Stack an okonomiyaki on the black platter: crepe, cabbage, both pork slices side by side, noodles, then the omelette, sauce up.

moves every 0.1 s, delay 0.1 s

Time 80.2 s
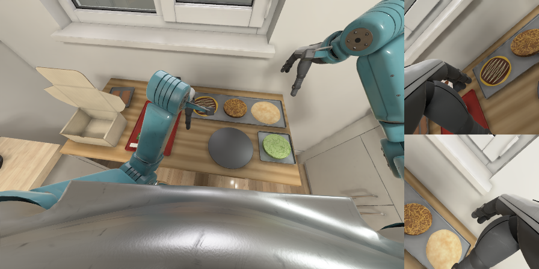C561 R575577345500600500506500600096t515488623i521606624m504606625e614566274 L489597327500600500494500400096t515512623i521394624m504394625e452602269 E503561

hold
Rm500498500
Ri498500500m500481499
Ri496500500m500456485
Ri495500500m501444462
Rm502458456
Ri498500500m502481468
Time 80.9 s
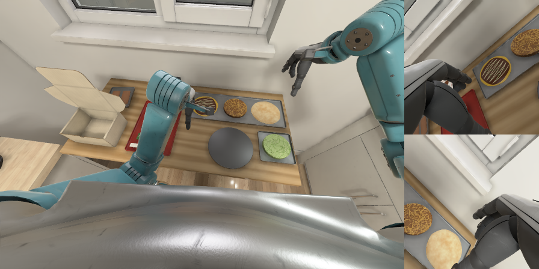C561 R575577345500600500506500600076t515488623i517605624m505553600e614566274 L489597327500600500494500400096t515512623i521394624m504394625e452602269 E503561

Rm501496486
Rm501499493
Rm500500495
B500504499
B499514497
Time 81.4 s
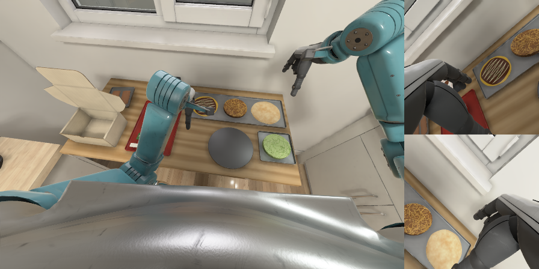C561 R575577345500600500506500600072t515488623i516605624m506544575e614566274 L489597327500600500494500400096t515512623i521394624m504394625e452602269 E503561

B497528495
B496541492
B495551490
B495558488
B495561488
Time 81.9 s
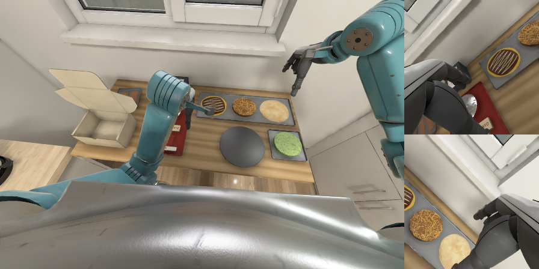C561 R575577345500600500506500600072t515488623i516605624m506544574e617566274 L489597327500600500494500400096t515512623i521394624m504394625e454602269 E503561

B495560488
B495557488
B495550490
B496540492
B498527494
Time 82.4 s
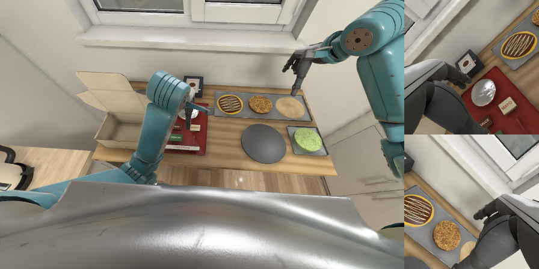C561 R575576345500600500506500600072t515488623i516605624m506544574e617566274 L489597327500600500494500400096t515512623i521394624m504394625e454602269 E503561

B499514497
hold
hold
hold
hold
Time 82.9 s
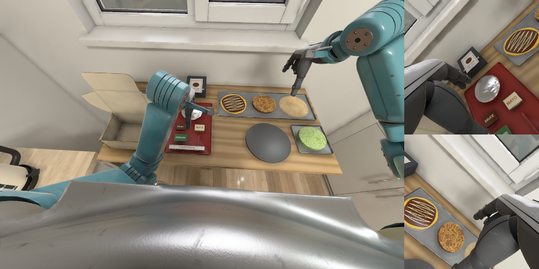C561 R575577345500600500506500600072t515488623i516605624m506544574e613566274 L489597327500600500494500400096t515512623i521394624m504394625e451602269 E503561

hold
hold
hold
E497499
E479493
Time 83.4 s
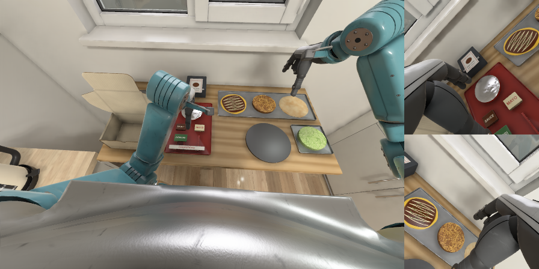C561 R575577345500600500506500600072t515488623i516605624m506544574e614566274 L489597327500600500494500400096t515512623i521394624m504394625e451602269 E503561

E449483
E416473
E393466
E388464
E402468
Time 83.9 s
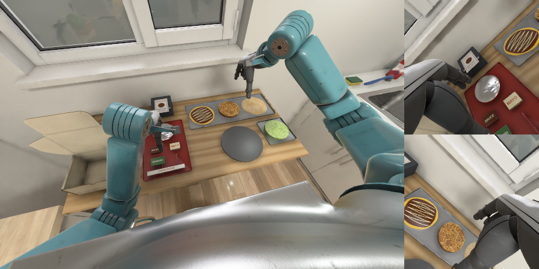C555 R530579362500600500470500595072t515488623i516605624m506544574e592568309 L457599315500600500530500405096t515512623i521394624m504394625e442604247 E483554

E433478
hold
hold
hold
hold
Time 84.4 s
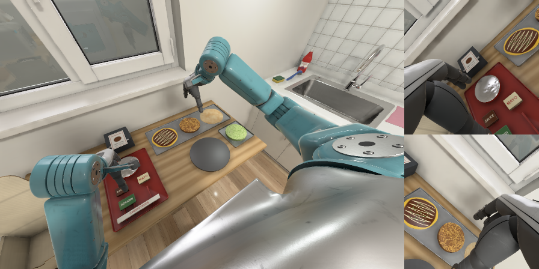C549 R491581364500600500444500583072t515488623i516605624m506544574e566570331 L434601297500600500556500417096t515512623i521394624m504394625e440606228 E466549

hold
hold
R511501514t500501500i500499500 L507487505509505503500e489500496
R522503528t500506502i499494502 L514476510519509506500e484501492
R528503535t500512501i499489501 L518471513523512507500e487502489
R528504535t500515501i500485501 L517471513523512507500e485501489
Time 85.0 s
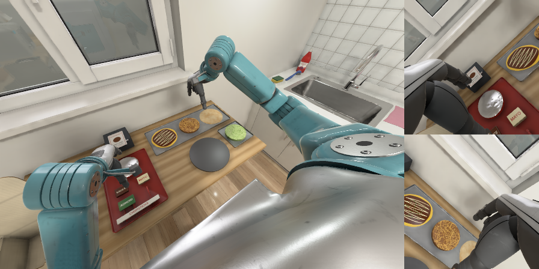C549 R496581371500600500444500583067t515491624i515602625m506544574e569569331 L438595300495598517549518415096t515512623i521394624m504394625e436606227 E466549

R527503535i500488500 L516470513523512507500e474497489
R527503534t500510500i500490500 L516471512523512507500e465493490
R527503534t500512500i500488500 L516472513523512506500e467492490
R527503535t500512500i500489500 L516473513523512506500e477495490
R527503535t500510500i500489500 L516472513523512506500
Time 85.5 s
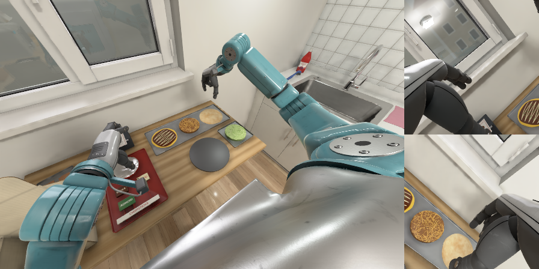C549 R511583390500600500443500582037t515511625i515581626m506544574e576566330 L446579309491582557526557422096t515512623i521394624m504394625e423604222 E466549

R527503534t500509500i500489500 L516472513523512507500
R527503534t500509500i500494500 L515473514523512507500
R526503534t500501500i500498500 L514473514524512507500
R526503534t500508498i501489497m500500499 L515473515524512507500
R525503532t500501500i500497500m500500501 L515473515523512507500
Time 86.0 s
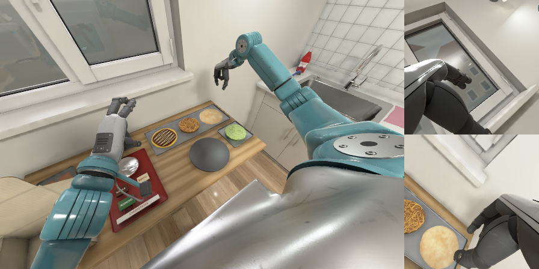C549 R525584408500600500443500582021t515521625i515571626m506544574e575562331 L454563317498550586502586450096t515512623i521394624m504394625e418603218 E466549

R516502521t500504499i500496499m500500501 L515472515523512507500
R506501508t501512497i501490497m500500498 L514474514522512506500
Rt500501500i500499500m500501500 L509484508514508504500
Rt500506499i500495499m500500498 L504494502506503502500
Rt499494502i499508502m500500501
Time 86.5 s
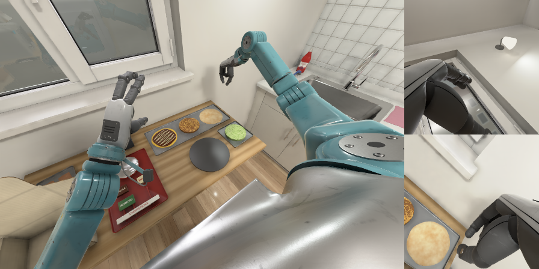C549 R530585415500600500444500583008t516530623i516561624m506544573e572559334 L461551324511521597486597481096t515512623i521394624m504394625e419603220 E466549

Rm500500501 L500500500
hold
L500509495
L501524484
Ri500501500 L502527482
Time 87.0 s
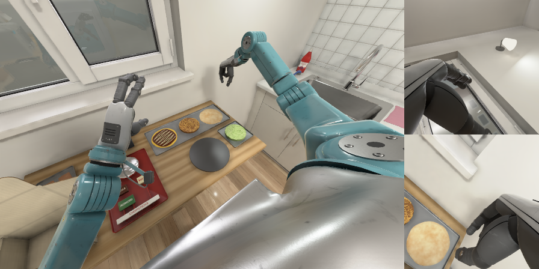C549 R530585415500600500444500583015t515525625i515567625m506544574e572559333 L461553322511520597486597482096t515512623i521394624m504394625e420604219 E466549

L502515489
L500504498
hold
hold
hold
